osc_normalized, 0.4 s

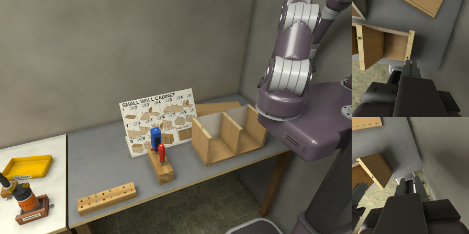R 381 -271 1122, -1 0 -100, -20 -98 0, 26. L 402 -90 1074, 17 0 -99, 0 -100 0, 6. Base. Camera -361 682 1659, 77 -29 -57, -36 -93 -2

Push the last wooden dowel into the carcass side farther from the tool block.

[0.002, 0.000, 0.000, 0.000, 0.000, 0.000, 0.45, 0.004, 0.032, -0.078, 0.000, 0.005, 0.014, 1.00, 0.000, 0.000, 0.000]
